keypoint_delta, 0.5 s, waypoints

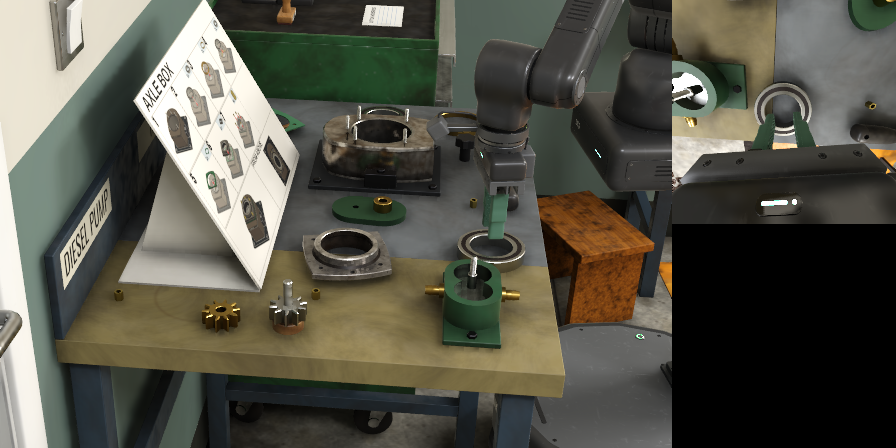R 231 707 1291, 0 100 0, -8 0 100, 26. Base. Camera 1608, 1 48 88, 100 -2 0

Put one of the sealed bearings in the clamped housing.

R501532501503500472498500526 B500500500
